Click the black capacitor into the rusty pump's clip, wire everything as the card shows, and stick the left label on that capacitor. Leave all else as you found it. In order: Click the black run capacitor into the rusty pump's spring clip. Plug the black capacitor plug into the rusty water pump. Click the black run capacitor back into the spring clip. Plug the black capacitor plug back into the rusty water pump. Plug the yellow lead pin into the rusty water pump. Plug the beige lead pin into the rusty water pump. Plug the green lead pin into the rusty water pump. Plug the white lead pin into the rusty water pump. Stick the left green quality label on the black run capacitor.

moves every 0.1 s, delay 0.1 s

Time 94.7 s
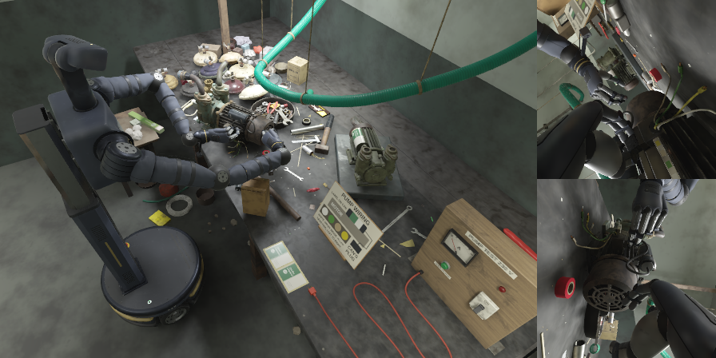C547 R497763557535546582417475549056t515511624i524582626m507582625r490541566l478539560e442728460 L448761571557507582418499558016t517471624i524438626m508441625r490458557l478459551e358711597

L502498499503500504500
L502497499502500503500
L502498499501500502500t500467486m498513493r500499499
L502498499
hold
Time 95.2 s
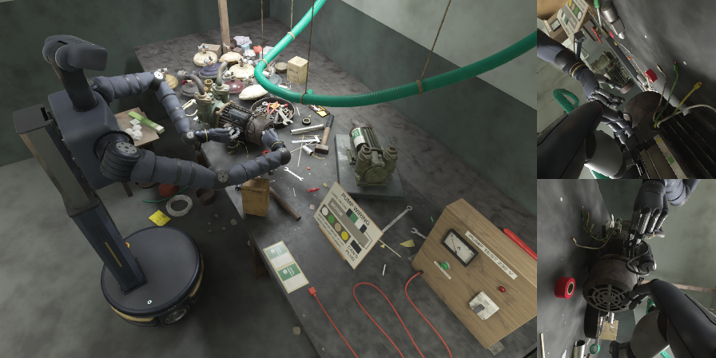C547 R496763557535546582417475549056t515511624i524582626m507582625r490541566l478539560e442728460 L448761571557508582418493557016t518471624i524439626m507442625r490457556l478458551e359710597

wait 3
Lt498467486m499512494
hold
hold
L502497499
L503496499
L504496499
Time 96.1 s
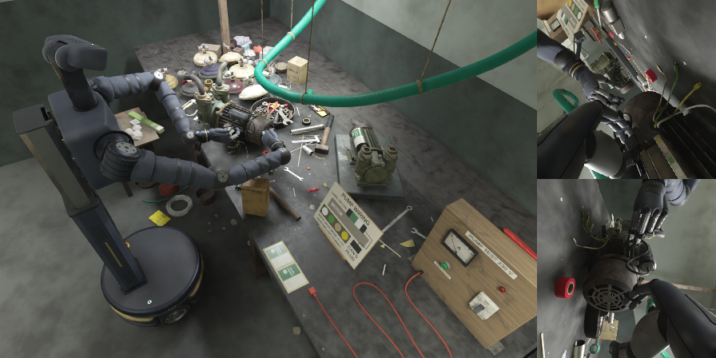C547 R497763557535546582417475549056t515511624i524582626m507582625r490541566l478539560e442728460 L448761571557508582418493557016t517472624i524439626m507442625r490457556l478458551e359710597

L504495499
L504495499
L505495499
hold
Lt497467486m498511495
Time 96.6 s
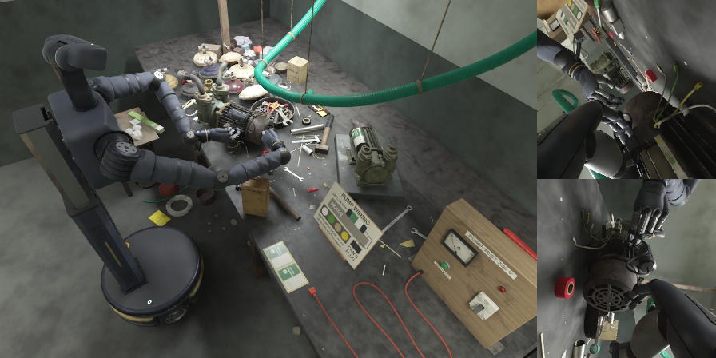C547 R496763557535546582416475549056t515511624i524582626m507582625r490541566l478539560e442728460 L448761571556508582418493557016t517472624i524439625m507442625r490457556l478458551e359710597

hold
hold
hold
L504494499
hold
hold
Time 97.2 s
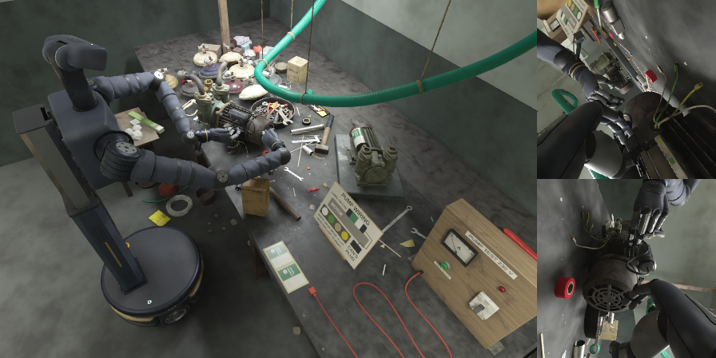C547 R497763557535546582417475549056t515511624i524582626m507582625r490541566l478539560e442728460 L448761571556508582418493557016t517472624i524439625m506442625r490457556l478458551e359710597

L502496499500501498500t498482495i499509497m500506498
L500498500498501496500t500499500i500500501m500501500
L499499500497502496500t500502500i500499500m500499500
L500499501497502497500t500502500i500497500m500497500
L500499501t499502499i500496499m500496499
L500498500499500499500t499503500i500495500m500493500r500501502l500501501
